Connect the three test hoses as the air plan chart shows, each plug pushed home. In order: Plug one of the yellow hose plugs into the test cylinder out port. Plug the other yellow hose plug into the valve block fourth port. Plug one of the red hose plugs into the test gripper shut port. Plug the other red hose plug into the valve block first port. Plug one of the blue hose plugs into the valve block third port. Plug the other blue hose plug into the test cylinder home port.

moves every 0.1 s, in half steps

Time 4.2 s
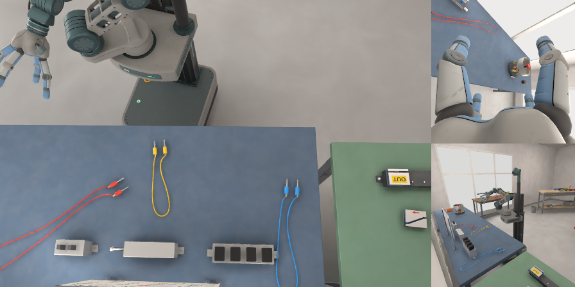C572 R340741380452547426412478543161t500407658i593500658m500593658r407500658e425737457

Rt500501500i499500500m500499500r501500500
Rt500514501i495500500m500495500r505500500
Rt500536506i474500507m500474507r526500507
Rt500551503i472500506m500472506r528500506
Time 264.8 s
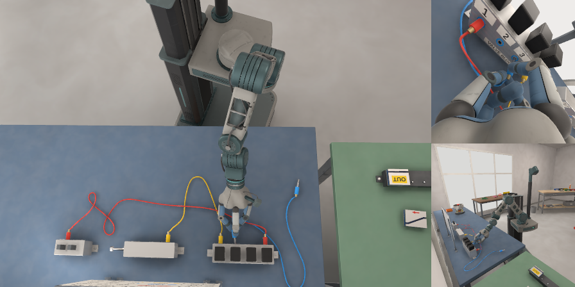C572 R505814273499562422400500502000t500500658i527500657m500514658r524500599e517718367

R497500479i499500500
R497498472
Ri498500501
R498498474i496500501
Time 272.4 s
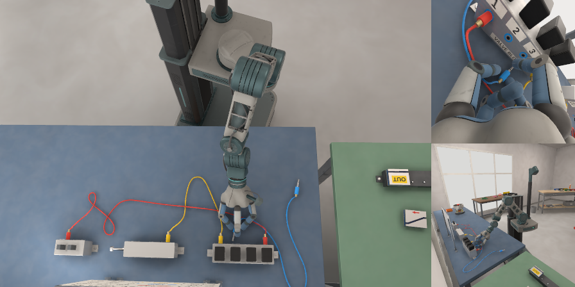C572 R506819275498562422400500502021t500480658i539500658m500520657r524500599e517720366

hold
hold
hold
Rt500502500m500498500
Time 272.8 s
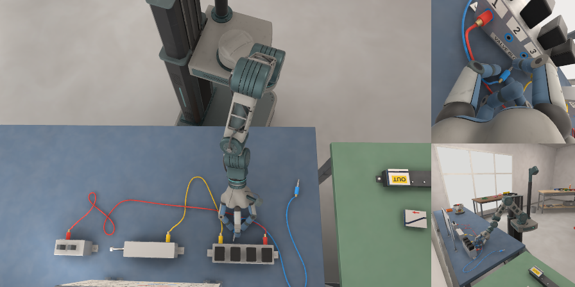C572 R506819274498562422400500502021t500480658i539500658m500520657r524500599e517720365

Rt500503501
Rm500498500
Rt500503501m500498501
Rt500503500m500498500
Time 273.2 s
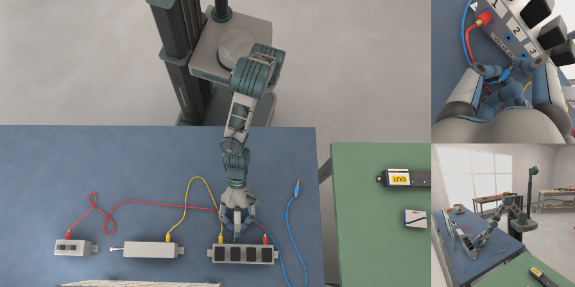C572 R506819274498562422400500502015t500484659i539500658m500518658r524500599e517720365

Rt500503500m500498500
Rt500503500m500498500
Rt500503500m500498500
Rt500503500m500498500
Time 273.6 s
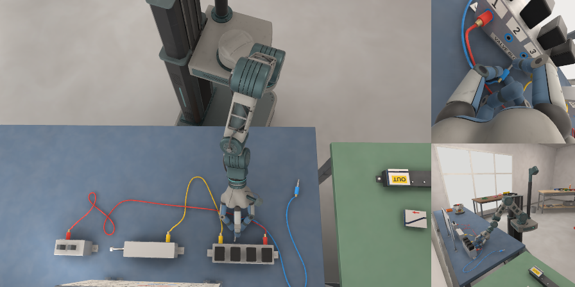C572 R506819274498562422400500502011t500487659i539500658m500517658r524500599e517720365

Rt500505499
Rt500506498m500498500
Rt500508496
Rt500506497
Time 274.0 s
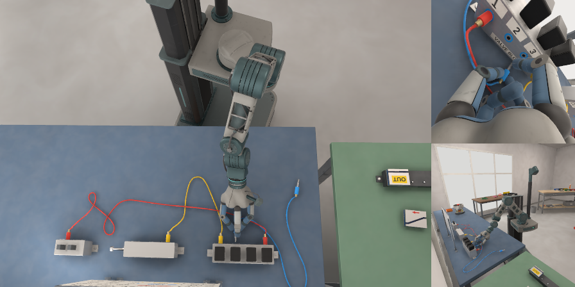C572 R506819274498562422400500502009t500491658i539500658m500518659r524500599e517720365

Rt500504498
R500500500t500502498
R498494499t500500499
R497490501t500498499
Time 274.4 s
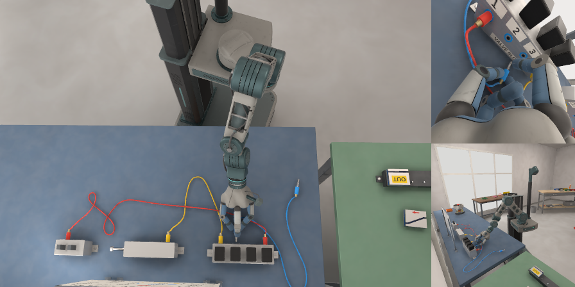C572 R506819274498562422400500502009t500490657i539500658m500519660r524500599e517720365

R497486501
R497486501
R497486498t500503500
R497488498
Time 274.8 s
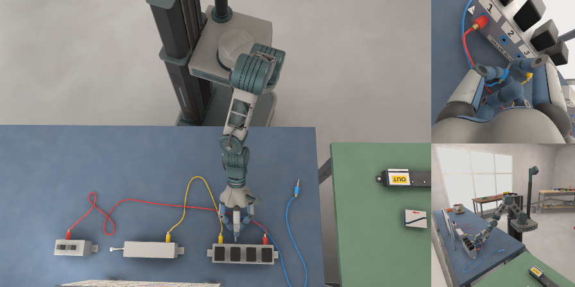C572 R505816274498562422400500502010t500489658i539500658m500517659r524500599e517718367

R497488498m500498500
R497488498t500504500
R498488496t500504499
R498488496t500504498
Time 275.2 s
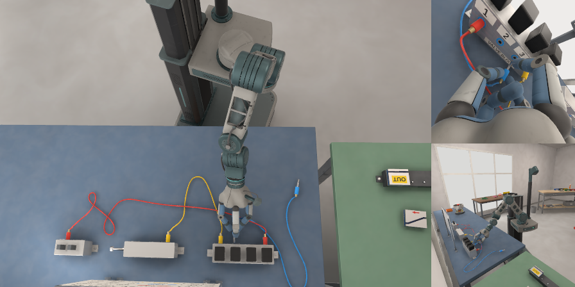C572 R505813274498562422400500502009t500491659i539500658m500519660r524500599e517717368

R497490493
R497494493
hold
hold
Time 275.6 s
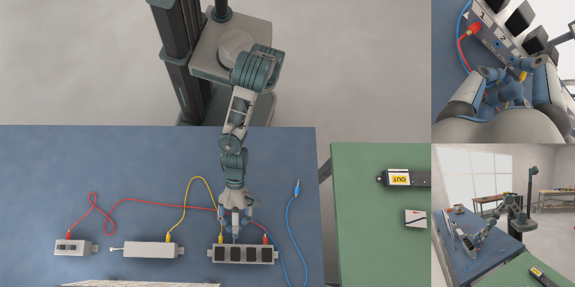C572 R504812273498562422400500502005t500493657i539500658m500517660r524500599e517717368

Rt500498500
hold
hold
hold
hold
